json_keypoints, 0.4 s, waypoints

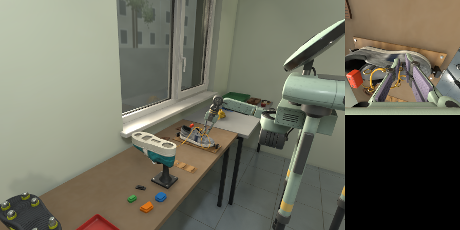R 667 -240 852, 21 12 -97, -97 -11 -22, 13. Base. Camera 157 1003 1439, 51 -79 -33, -83 -55 3
{"arm": {"points": [641.8, -254.0, 968.6, 682.6, -238.0, 855.7, 650.7, -241.8, 848.4]}, "base": [0.0, 0.0, 0.000]}

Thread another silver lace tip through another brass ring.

{"arm": {"points": [641.7, -254.0, 968.6, 676.3, -238.6, 854.3, 656.9, -240.8, 849.9]}}
